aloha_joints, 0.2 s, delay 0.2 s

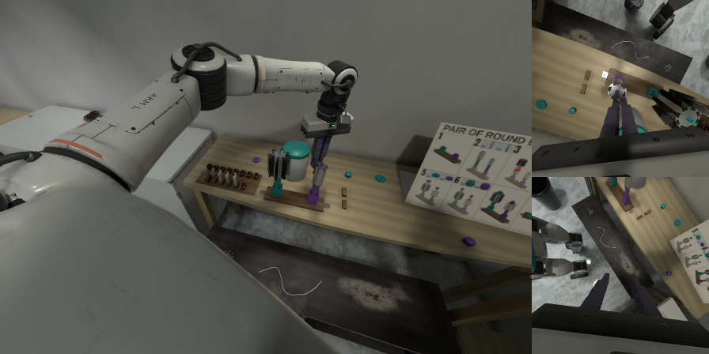R joints 118 64 -98 104 -65 89 -29, 443 -263 328, 9 28 -96, 95 -32 0, 51. L joints 98 24 -105 61 -78 83 -95, 594 197 176, 0 0 -100, -77 64 0, 6. Torso joints 326. Base. Head 38 46. Camera 134 50 576, 55 43 -72, 61 -79 0
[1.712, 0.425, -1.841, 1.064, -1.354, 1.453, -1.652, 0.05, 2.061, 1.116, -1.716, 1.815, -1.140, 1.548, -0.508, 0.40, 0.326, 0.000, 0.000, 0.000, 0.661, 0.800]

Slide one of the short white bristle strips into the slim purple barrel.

[1.711, 0.425, -1.841, 1.065, -1.356, 1.451, -1.657, 0.17, 2.061, 1.116, -1.716, 1.815, -1.140, 1.549, -0.508, 0.40, 0.326, 0.000, 0.000, 0.000, 0.659, 0.800]
